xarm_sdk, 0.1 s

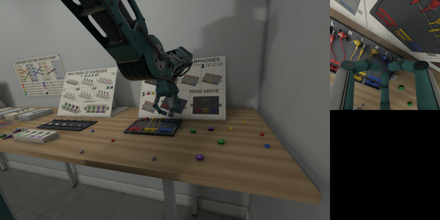R 340 421 39, 0 0 -100, 85 -53 0, 19, tips 0 -18 136, 16 9 137, -15 9 137. Base. Camera 195 -172 255, 20 93 -30, 97 -24 -10
arm.set_servo_cartesian([339.7, 420.8, 39.5, -179.8, -0.1, 58.0])
arm.set_gripper_position(109)
arm.move_thumb(0.0, -17.8, 136.5)
arm.move_index(15.6, 9.0, 136.5)
arm.move_middle(-15.1, 8.7, 136.7)
base.move(0.0, 0.0, 0.0)

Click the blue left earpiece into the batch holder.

arm.set_servo_cartesian([339.5, 421.5, 39.0, -179.8, -0.1, 54.0])
arm.set_gripper_position(108)
arm.move_thumb(0.0, -17.9, 136.4)
arm.move_index(15.8, 8.9, 136.5)
arm.move_middle(-15.0, 9.1, 136.6)
